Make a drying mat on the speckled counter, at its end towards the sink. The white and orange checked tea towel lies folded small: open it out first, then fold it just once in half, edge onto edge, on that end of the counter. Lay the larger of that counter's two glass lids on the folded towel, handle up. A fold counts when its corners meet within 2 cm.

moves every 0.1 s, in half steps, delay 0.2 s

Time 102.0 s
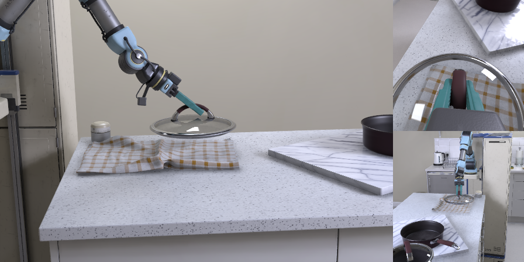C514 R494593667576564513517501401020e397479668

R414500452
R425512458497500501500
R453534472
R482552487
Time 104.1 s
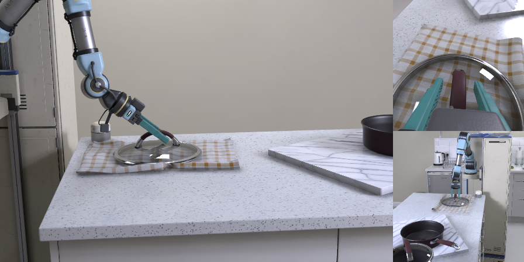C514 R476609657575565513517500401050e402483664

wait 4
R500500500
hold
hold
hold
R493488500500500500530
R484474499
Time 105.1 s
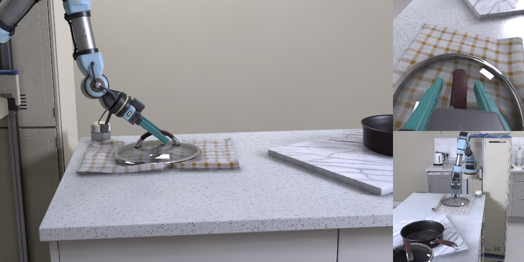C514 R476610657575565513517500401050e402483664

R470454494
R460436491
R450422492
R448416491
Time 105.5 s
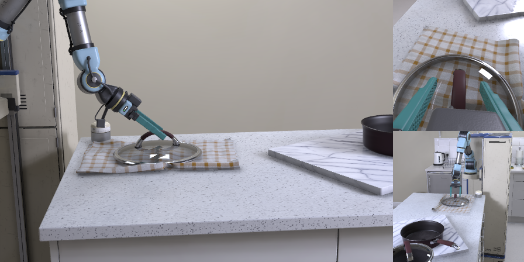C514 R471602656575565513517500401079e392476663

R451418490
R457428492
R469448496
R480468498
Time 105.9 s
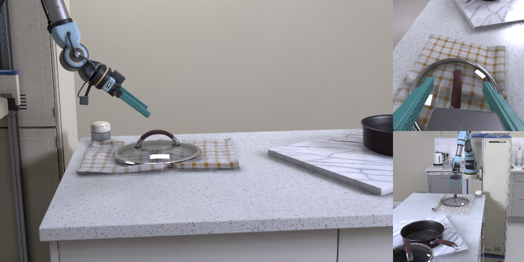C514 R460585654575565513517500401080e370464661

R491484499
hold
hold
hold
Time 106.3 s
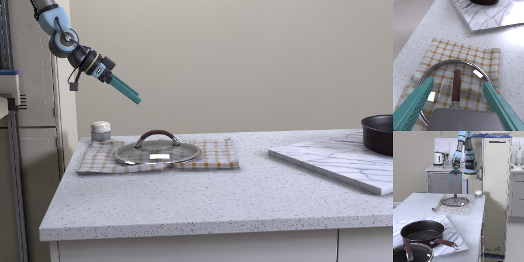C514 R457579653575565513517500401080e364461661

hold
hold
hold
hold
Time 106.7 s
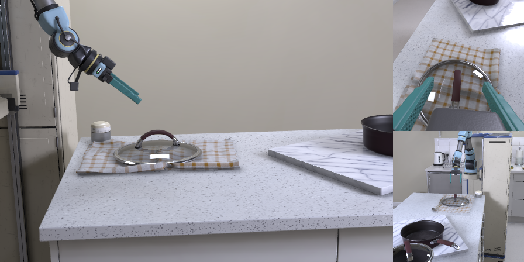C514 R457579653575565513517500401080e364461661

hold
hold
hold
hold
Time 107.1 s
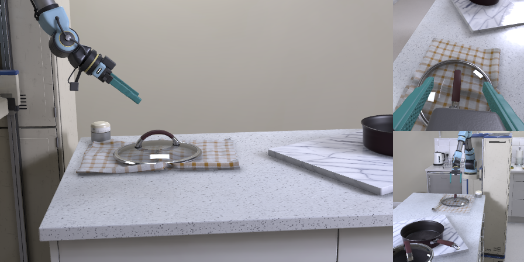C514 R457579653575565513517500401080e364461661

done
